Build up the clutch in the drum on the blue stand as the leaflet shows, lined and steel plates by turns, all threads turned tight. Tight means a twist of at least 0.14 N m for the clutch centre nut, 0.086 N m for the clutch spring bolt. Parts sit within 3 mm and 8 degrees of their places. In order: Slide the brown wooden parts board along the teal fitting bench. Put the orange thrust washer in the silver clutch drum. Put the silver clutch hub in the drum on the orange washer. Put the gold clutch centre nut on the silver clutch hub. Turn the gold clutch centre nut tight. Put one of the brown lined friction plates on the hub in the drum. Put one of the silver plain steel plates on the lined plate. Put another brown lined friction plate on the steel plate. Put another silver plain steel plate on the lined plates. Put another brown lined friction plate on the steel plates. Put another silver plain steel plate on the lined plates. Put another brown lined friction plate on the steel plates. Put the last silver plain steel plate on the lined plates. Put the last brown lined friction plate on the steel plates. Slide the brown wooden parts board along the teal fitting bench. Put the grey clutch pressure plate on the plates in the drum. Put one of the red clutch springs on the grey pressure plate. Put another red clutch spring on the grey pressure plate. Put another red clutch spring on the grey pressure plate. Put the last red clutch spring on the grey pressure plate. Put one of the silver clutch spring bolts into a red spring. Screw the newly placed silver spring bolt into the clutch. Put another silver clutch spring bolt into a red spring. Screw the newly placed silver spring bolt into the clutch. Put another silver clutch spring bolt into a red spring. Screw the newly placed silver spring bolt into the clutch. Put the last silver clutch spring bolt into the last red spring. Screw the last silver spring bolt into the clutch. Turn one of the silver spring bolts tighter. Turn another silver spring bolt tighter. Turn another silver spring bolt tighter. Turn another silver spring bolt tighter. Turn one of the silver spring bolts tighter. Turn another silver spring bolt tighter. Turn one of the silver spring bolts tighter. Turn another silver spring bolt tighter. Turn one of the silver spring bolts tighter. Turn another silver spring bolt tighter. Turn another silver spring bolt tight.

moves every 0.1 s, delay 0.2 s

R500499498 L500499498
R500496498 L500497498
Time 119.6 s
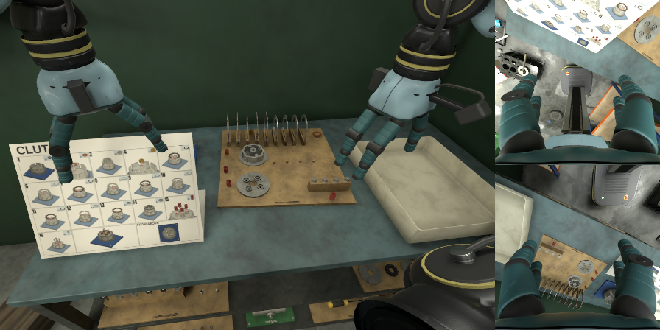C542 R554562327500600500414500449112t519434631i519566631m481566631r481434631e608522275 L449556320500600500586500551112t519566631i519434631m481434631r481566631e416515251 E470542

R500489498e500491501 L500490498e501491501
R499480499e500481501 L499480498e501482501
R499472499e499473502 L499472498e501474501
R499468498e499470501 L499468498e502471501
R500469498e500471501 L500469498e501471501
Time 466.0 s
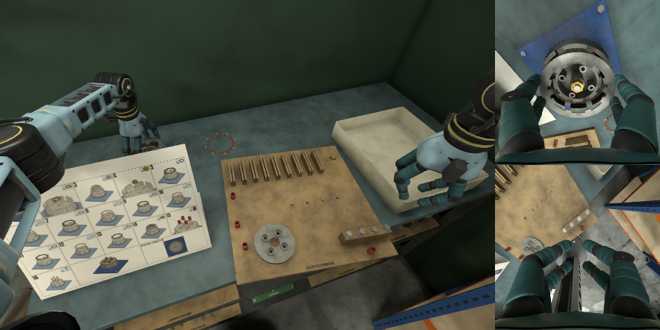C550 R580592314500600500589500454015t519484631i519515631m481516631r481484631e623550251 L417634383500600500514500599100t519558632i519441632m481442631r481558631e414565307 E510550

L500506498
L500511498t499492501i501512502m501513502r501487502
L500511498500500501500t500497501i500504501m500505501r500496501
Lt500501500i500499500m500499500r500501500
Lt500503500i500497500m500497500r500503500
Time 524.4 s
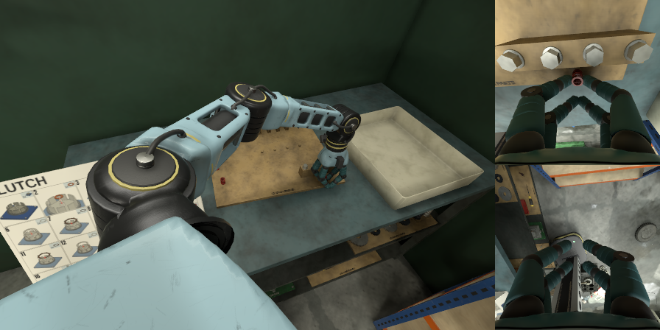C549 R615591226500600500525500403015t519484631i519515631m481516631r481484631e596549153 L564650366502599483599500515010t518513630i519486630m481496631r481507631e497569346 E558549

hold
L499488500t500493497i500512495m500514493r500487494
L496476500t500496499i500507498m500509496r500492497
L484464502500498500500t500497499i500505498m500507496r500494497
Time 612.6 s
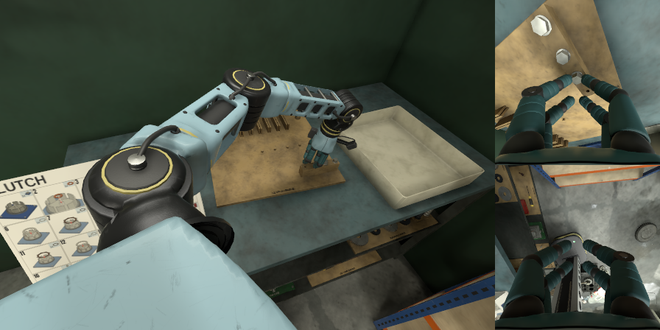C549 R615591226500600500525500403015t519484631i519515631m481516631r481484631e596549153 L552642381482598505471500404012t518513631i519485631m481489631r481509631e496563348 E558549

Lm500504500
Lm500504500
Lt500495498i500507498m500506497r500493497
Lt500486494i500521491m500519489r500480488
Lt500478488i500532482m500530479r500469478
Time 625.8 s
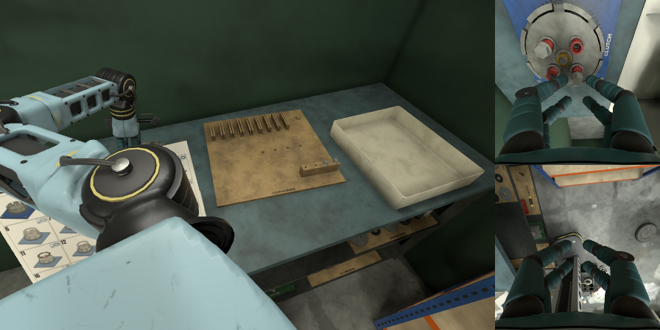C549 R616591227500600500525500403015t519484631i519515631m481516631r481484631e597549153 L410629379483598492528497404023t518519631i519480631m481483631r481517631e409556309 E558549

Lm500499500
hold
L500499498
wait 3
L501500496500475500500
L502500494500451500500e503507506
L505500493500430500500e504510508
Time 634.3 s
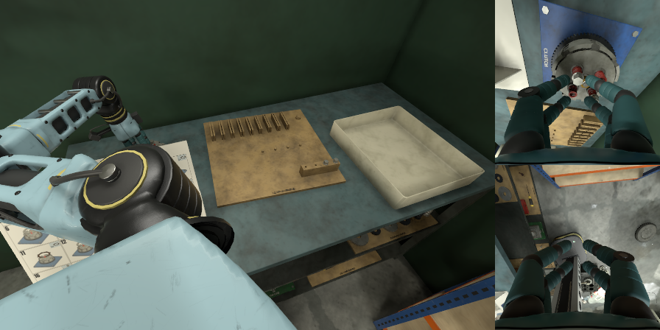C549 R616591227500600500525500403015t519484631i519515631m481516631r481484631e597549154 L417629383512598514432497574020t518519631i519482631m481482631r481519631e407565299 E558549

L490500501501417500500e501502503
L489500499501417500500t500496500i500504500m500505500r500495500e502503507
L490499497501417500500e503503510
L491499495501420500500i500504500m500505500r500495500e504504512
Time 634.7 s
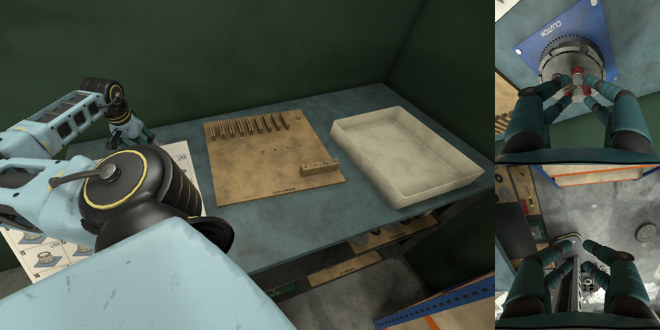C549 R616591227500600500525500403015t519484631i519515631m481516631r481484631e597549154 L413629384496598518400497494020t518519631i519482631m481482631r481518631e407566299 E558549

L493499496501441500500t500496500i500504500m500505500r500495500e504504511
L496499497500469500500t500496500i500504500m500504500r500496500
L501499500500509500500i500504500
L504499502500543500500t500497499i500506498m500506498r500494498e497496493
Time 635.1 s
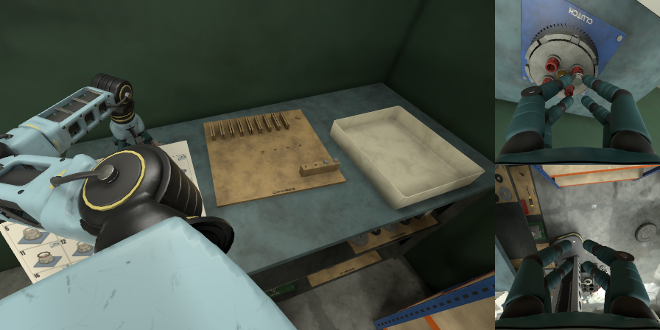C549 R616591227500600500525500403015t519484631i519515631m481516631r481484631e597549153 L410629383484598510435497424011t518513631i519486631m481488631r481512631e408567302 E558549

L507499503500567500500t500488494i500519490m500518490r500482490e496496489
L509499502500578500500t500481489i500530482m500528482r500472482e496496488
L510499500501582500500t500483491i500528484m500523486r500477486e497497491
L511498498501583500500t500483492e498497493
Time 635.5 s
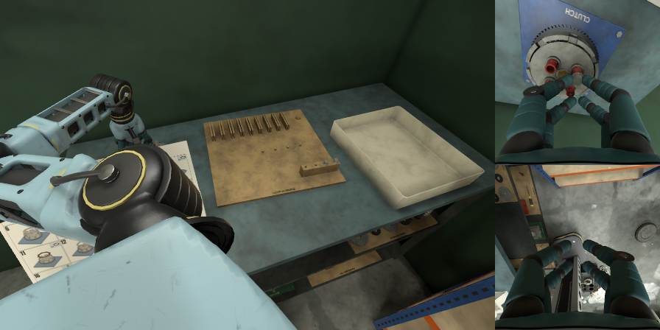C549 R616591227500600500525500403015t519484631i519515631m481516631r481484631e597549154 L412629384490598516409497459008t518512630i519488631m481494629r481506629e408566299 E558549

L510498496501583500500t500481490i500530481m500525484r500476484e500500499
L509498494501583500500t500480490i500531481m500526483r500474483e501500504
L508498492501583500500e501498506
L506498490501584500500e502498510
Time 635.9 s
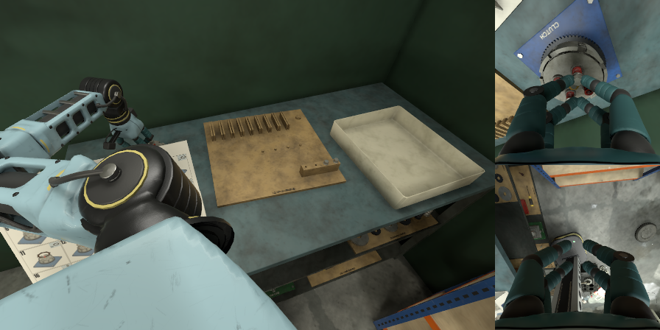C549 R616591227501600500525500403015t519484631i519515631m481516631r481484631e597549153 L416629384508598517415497553007t518512630i519489630m481495628r481505628e407566298 E558549

L504498489501584500500m500525484r500475484e503499514
L502498488500584500500e504497517
L500499488500584500500e504494517
L498498489500584500500t500481490i500529482m500524484r500476484e505493519
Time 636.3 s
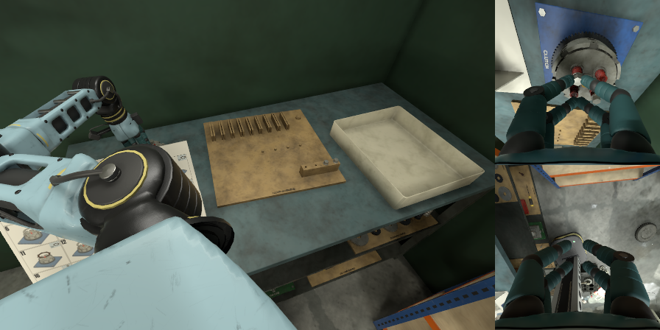C549 R616591227500600500525500403015t519484631i519515631m481516631r481484631e597549153 L418629381518598507477497597007t518512630i519489630m481495628r481505628e408565302 E558549

L495498489501583500500e504491519
L493498491501583500500e505492518
L491498492501583500500e504491515
L490498494500584500500e504490513
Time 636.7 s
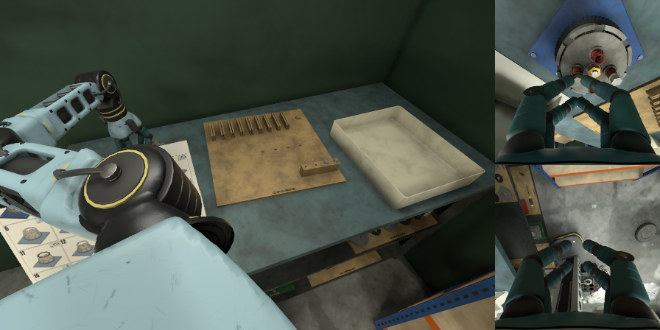C549 R616590227500600500525500403015t519484631i519515631m481516631r481484631e597548153 L417629377517598491561497579007t518512630i519489630m481495628r481505628e410563307 E558549

L490498497500584500500e503489510
L490498499500584501500e502490508
L490498501500584500500e500489503
L491498503500583500500e499489501
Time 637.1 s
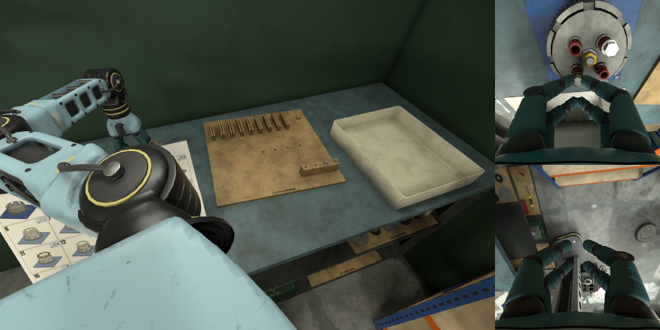C549 R616591227500600500525500403015t519484631i519515631m481516631r481484631e597548153 L414629376503598481600497502007t518511630i519489630m481495628r481505628e410560311 E558549

L492498505500582500500e498491498
L494498506500577500500t500486494i500523488m500518490r500482490e497493494
L496498505500558500500t500495498i500508497m500506497r500494497
L498498503500536500500t500501500i500499500m500499500r500501500
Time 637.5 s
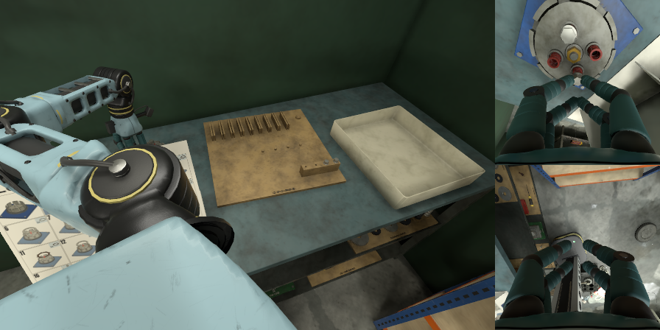C549 R616591226500600500525500403015t519484631i519515631m481516631r481484631e597548153 L410629377488598486565497424007t518512630i519489630m481495628r481505628e410557310 E558549

Lt500503500i500497500m500497500r500503500
L499499499t500505500i500496500m500496500r500504500
hold
Lt500501500
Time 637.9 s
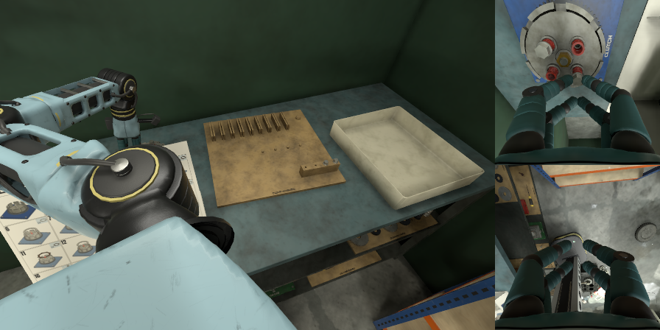C549 R616591227500600500525500403015t519484631i519515631m481516631r481484631e597549153 L410629379483598492529497404012t519514630i519486631m481493629r481508629e410556310 E558549

Lt500500501i500498500m500493501r500506501
Lt500501501m500493502r500507502
L500499499500496500500m500493502r500507502
L501499496500475500500t500502500i500499500m500495501
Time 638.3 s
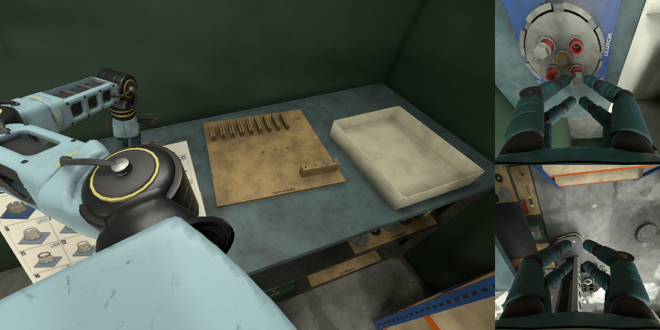C549 R616591227500600500525500403015t519484631i519515631m481516631r481484631e597549153 L409629379483598492528497404017t519516630i519483631m481488629r481512629e409556310 E558549

L503499494500451500500r500503501e503505506
L505500492500432500500t500501500e503507505
L507500492500422500500e503512505
L508499493500419500500e502512502
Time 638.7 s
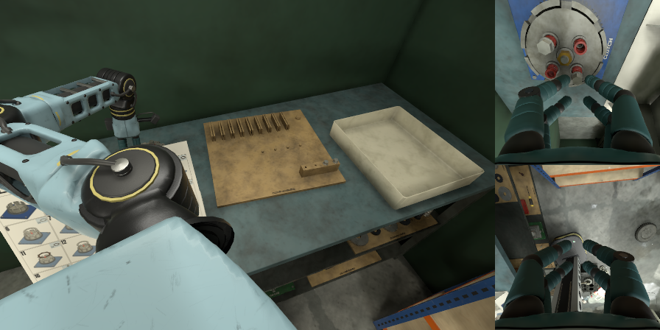C549 R616591227500600500525500403015t519484631i519515631m481516631r481484631e597549154 L410629378486598487555497416020t519518631i519482631m481482631r481517631e410557311 E558549

L509499495500417500500e500510497
L510499497500417500500e499510495
L511499499500417500500e498511493
L510499502500417500500e497510489
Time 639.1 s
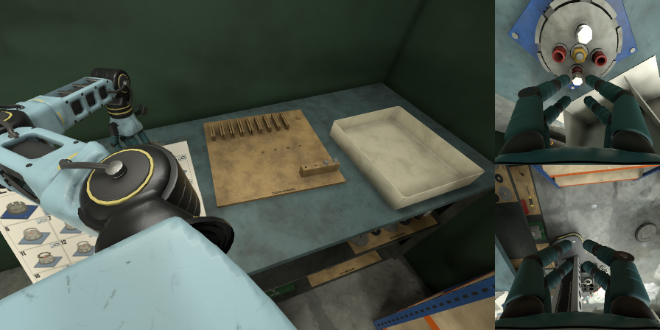C549 R616591227500600500525500403015t519484631i519515631m481516631r481484631e597549153 L413629376501598481599497487021t519519631i519482631m481482631r481518631e410560311 E558549

L509499504500417499500e496510487
L507499506500417499500e495508482
L506499507500416499500e495508482
L504499508500416499500e495507481
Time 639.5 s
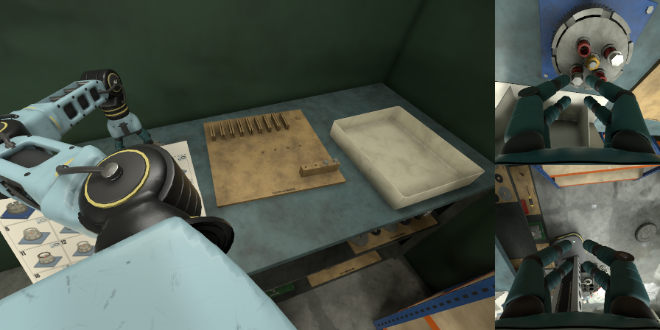C549 R616591227500600500525500403015t519484631i519515631m481516631r481484631e597549153 L416629377515598489573497569021t519519631i519482631m481482631r481518631e409563307 E558549

L502499509500416499500e496507481
L499499509500417499500e496504482
L497499509500417499500e497504486
L495499508500417499500e497501488
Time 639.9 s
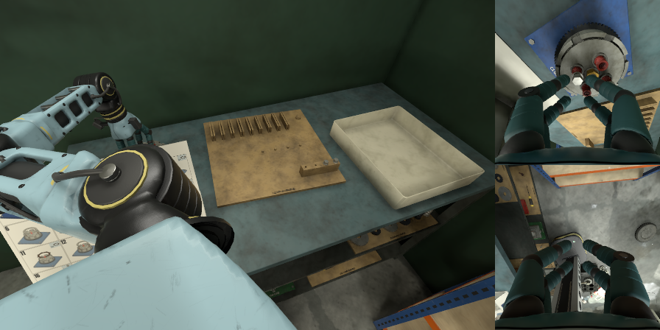C549 R616591227500600500525500403015t519484631i519515631m481516631r481484631e597548154 L418629380518598504492497600021t519519631i519482631m481482631r481518631e408565301 E558549

L493499507500417499500e498500491
L492499505501417500500e499500496
L491499503501416500500e500501500
L490500501501416500500e501502503
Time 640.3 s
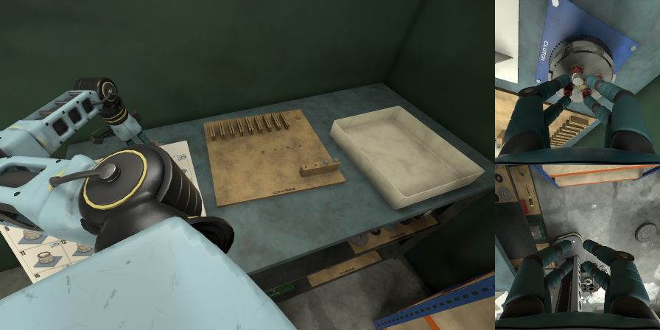C549 R616591227500600500525500403015t519484631i519515631m481516631r481484631e597548154 L416629384508598517418497557021t519519631i519482631m481482631r481518631e407566298 E558549

L489499499501416500500t500496500i500505500m500504500r500495500e502502507
L490499497501417500500e503503511
L491499495501421500500t500495500m500504500r500495500e504504513
L493499496501441500500t500495500i500505500m500504500r500495500
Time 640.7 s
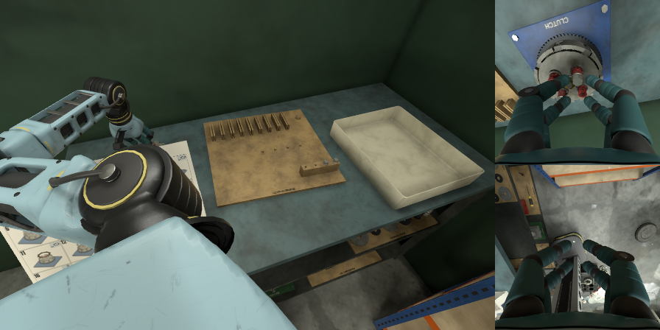C549 R616591227500600500525500403015t519484631i519515631m481516631r481484631e597549154 L412629384492598517404497472017t519517631i519483631m481483631r481517631e408566300 E558549

L496499497500469500500t500495500i500501500m500504500
L500499500500509500500t500499500i500501500m500500501r500499500
L504500502500543500500t500492496i500514494m500512495r500487494e497496492
L507500503500566500500t500484491i500526486m500523487r500476486e496495488
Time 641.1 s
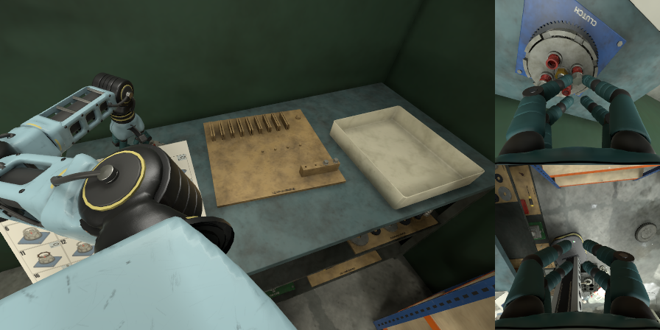C549 R616591227500600500525500403015t519484631i519515631m481516631r481484631e597548153 L410629383484598510435497424011t519513631i519486632m481488631r481511631e408567302 E558549

L509499503500577500500t500482490i500529483m500526484r500474484e497498489
L510499501501582500500t500483492m500520488r500480488e497497490
L511498498501583500500t500482491i500529483m500521487r500479487e498498493
L510498496501583500500t500481490i500531482m500523486r500477485e499498497
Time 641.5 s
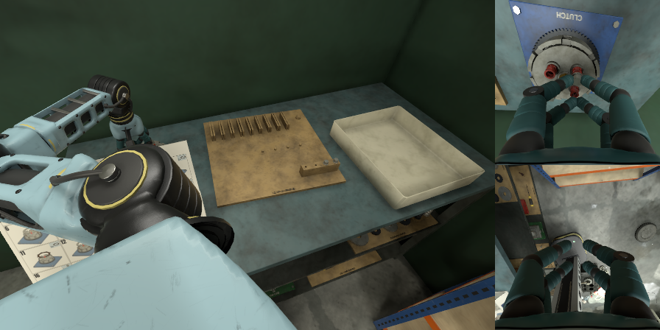C549 R616591227500600500525500403015t519484631i519515631m481516631r481484631e597548153 L413629384493598517402497479007t519511630i519488630m481494628r481504628e407565299 E558549

L509498494501583500500e501501503
L508498492501584500500e502501508
L506498490501584500500e502499510
L504499489501584500500e503498514
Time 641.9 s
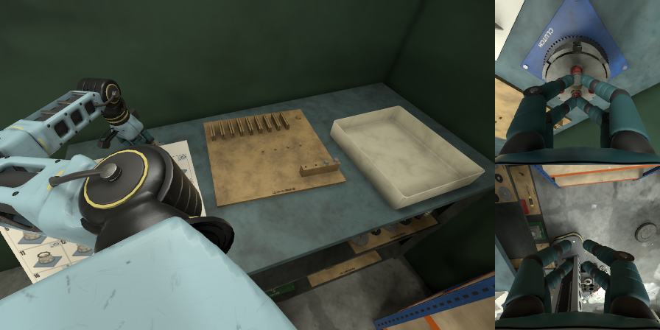C549 R616591227500600500525500403015t519484631i519515631m481516631r481484631e597548153 L416629383510598516422497562007t519511630i519488631m481494628r481504628e407565299 E558549

L502499488500584500500e504497517
L500499488500584500500e505496518
L498498488500584500500t500481491i500530482m500522486r500478486e505494519
L495498489501584500500e504490518
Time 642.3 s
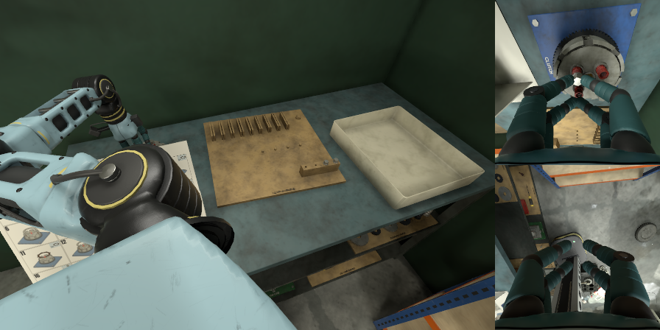C549 R616591227500600500525500403015t519484631i519515631m481516631r481484631e597548153 L418629380519598503499497600007t519511630i519488631m481494628r481504628e408565303 E558549

L493498491501583500500e504490517
L491499493500583500500e505490517
L490499494500583500500i500529483m500522487e504491514
L490499497500584500500e503489510
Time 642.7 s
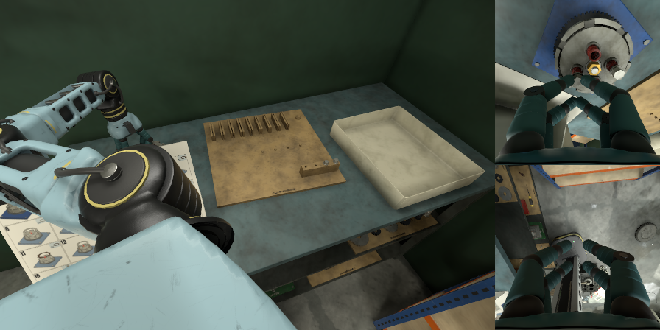C549 R616591227500600500525500403015t519484631i519515631m481516631r481484631e597548153 L416629377514598487577497563007t519511630i519488631m481494628r481504628e410562309 E558549

L489499499500584500500t500482491m500521487r500479487e502490508
L490498501500584500500e500490502
L491498503500583500500e499490501
L492498505500582500500e497491495
